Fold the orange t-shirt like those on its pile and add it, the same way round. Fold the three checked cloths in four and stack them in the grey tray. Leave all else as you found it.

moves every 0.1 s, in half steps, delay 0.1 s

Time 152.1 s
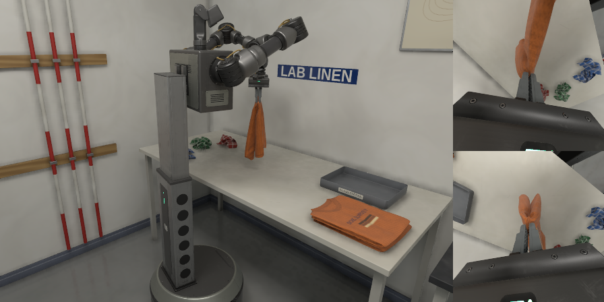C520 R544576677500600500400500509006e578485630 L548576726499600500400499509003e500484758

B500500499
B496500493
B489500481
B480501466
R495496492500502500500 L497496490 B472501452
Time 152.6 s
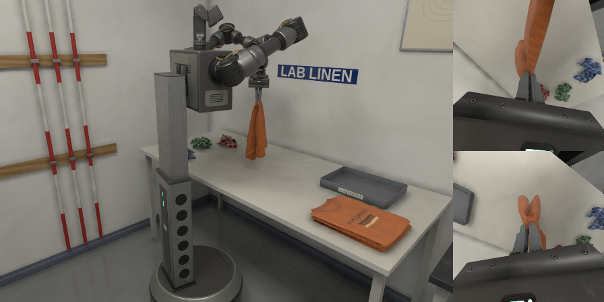C520 R544576675500600499401500511006e576485627 L549577724499600499401499511003e501484756

R494496487 B465502441
B459502433
R498498495 B455503425
L497498501 B453503421
B452504419
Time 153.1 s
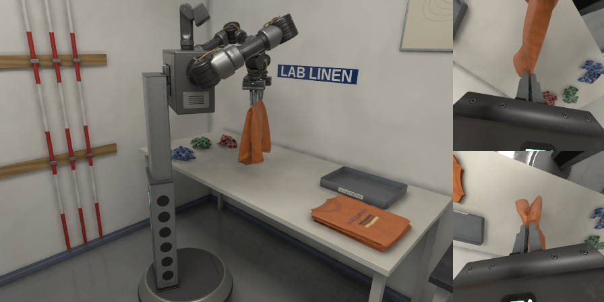C520 R531576643500600500406500535006e549485586 L548576690499600500406499534003e511484731

R497498501 B453503422
B456503427
B461503434
B467502444
B473501457
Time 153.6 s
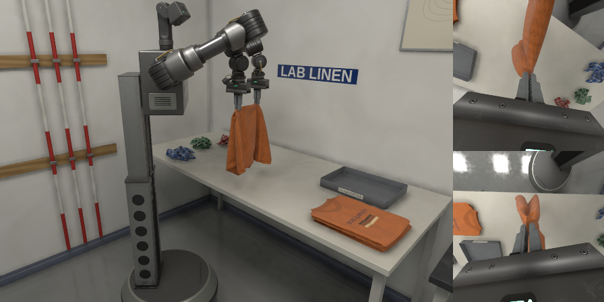C520 R510576614500600500419500558006e514485556 L538576655499600501418499558003e513484706

B481501471
R505502508 L505502508 B490501483
B498500491
L505502504 B504500488
B508500475
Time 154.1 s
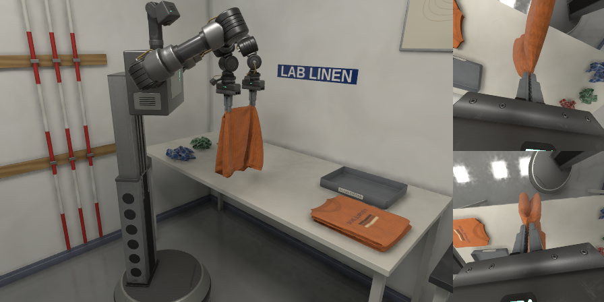C520 R502576608500600499423501564006e505485551 L534576647500600500423499563003e513484700

L503502497500500500500 B512500461
L501500492 B515500448
R499498491 B517499438
Re496492499 B520499429
B522499425
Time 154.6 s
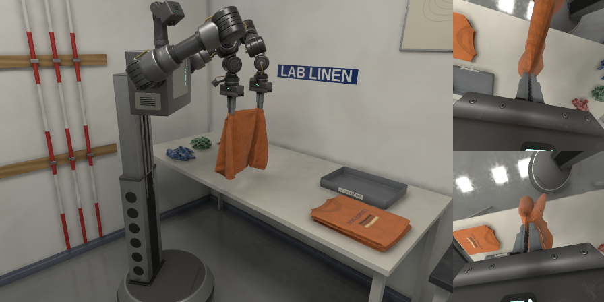C520 R506576592500600499435500576005e497485532 L544576624499600500434500575003e534484678

B523499421
R500500500 L500500500 B524499417
R499500497 B524498416
B523498418
L497498497 B522498422
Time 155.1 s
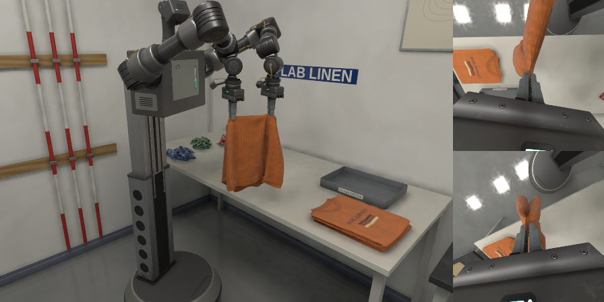C520 R506576567500600499456500590005e484484513 L550576589499600500455499589003e552484647

B520499432
B518499440
L500498506 B514499450
B511500461
L500498506 B508500475
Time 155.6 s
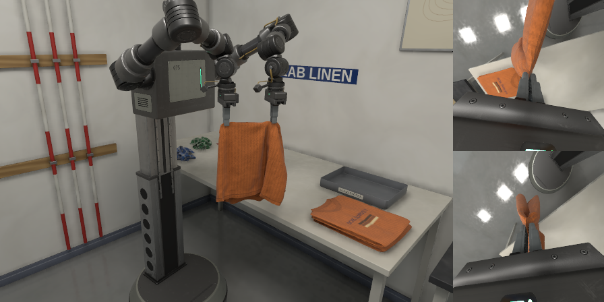C520 R499576543500600500478500598005e466484497 L548576554500600501477499597003e563484610

R499498504 B504500488
R501498504 B505500497
R502498507 B512500501
B524500501
L508502496 B535500500
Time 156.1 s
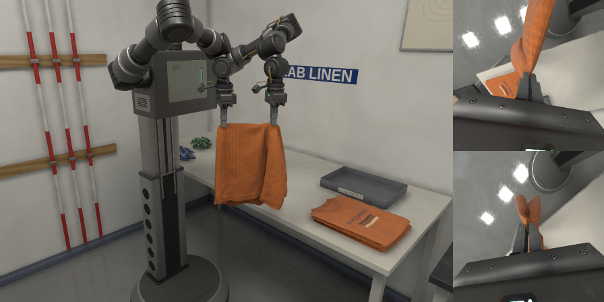C520 R498576538500600499482501598005e463484493 L547576548500600500482500598003e566484602

B545500499
B552500498
B559500498
L500500500 B563500498
B566500499
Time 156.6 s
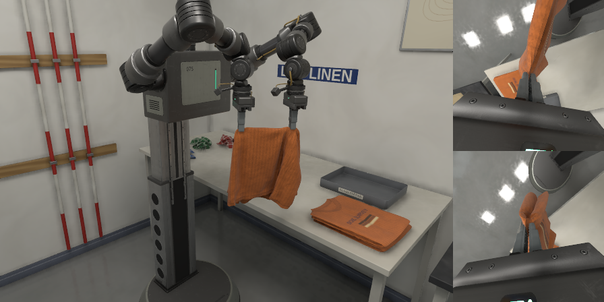C520 R516576521499600500483500598005e480484477 L565576530500600501482499598003e583484586

B567500499
B567500499
B563500499
B558500499
B550500499
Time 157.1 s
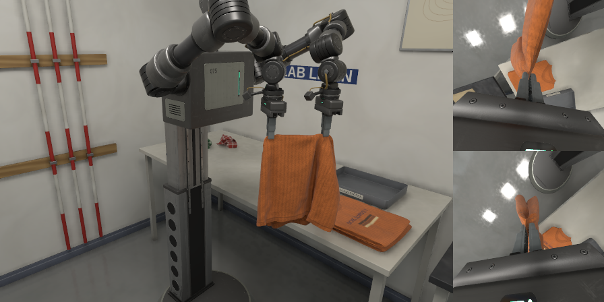C520 R542576496499600500483500599005e508484449 L591576504499600501482499598003e611484558

B543500499
B533500499
B522500500
B511500500
B505500506
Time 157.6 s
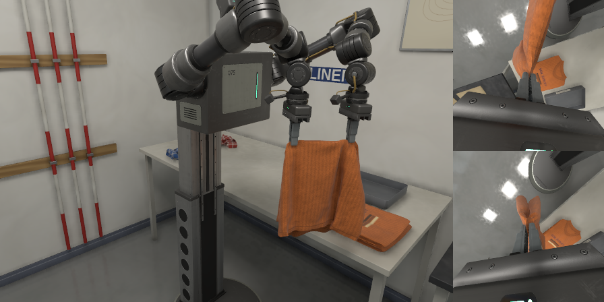C520 R554576483499600500483500599005e518484439 L603576492499600501483499598003e621484548

B507500517
B513500533
L506502502 B520501546
R513504498 L513506500 B525501558
R513504498501498503500 B530502567
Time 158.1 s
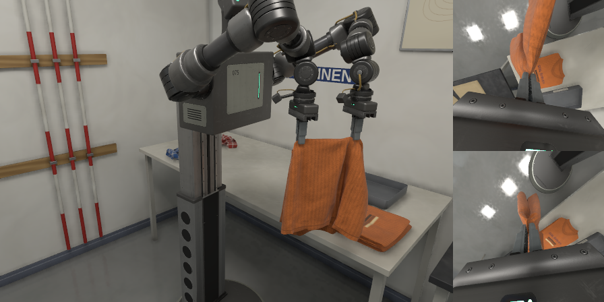C520 R564576486500600499473501596005e538484438 L612576500500600500473500596003e627484558

B533502573
R499498504 B535502577
L496496505 B535502578
B534502578
B532502573
